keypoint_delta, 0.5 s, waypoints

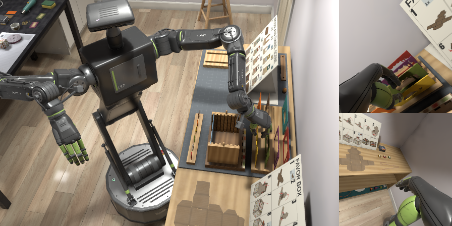R -387 949 720, 0 100 0, 54 0 -84, 96, tips 15 -12 123, 21 106 124, 4 106 125, -13 107 122, -28 104 102. L 299 1165 916, 2 100 9, -98 0 20, 16, tips 15 -32 125, 24 -62 126, 7 -63 125, -10 -40 66, -22 -39 60. Base. Camera 1332, -5 74 67, 100 7 0

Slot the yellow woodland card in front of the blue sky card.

R500500500 L499531501506501498497501500t500499500i500501500m500502500r500500500l500500500
